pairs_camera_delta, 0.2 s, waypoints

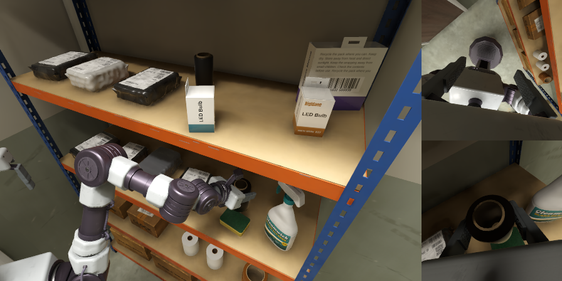R 115 165 751, 62 8 78, 68 44 -59, 69. L -617 149 670, 2 79 61, 96 -20 22, 104. Camera 1686, -2 -79 -62

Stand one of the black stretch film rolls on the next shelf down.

R: position x=+14 y=-15 z=+47 rotation rx=+1.0 ry=-7.7 rz=-6.4 grip=-10 | L: position x=+0 y=+0 z=+0 rotation rx=+0.1 ry=+0.0 rz=+0.0
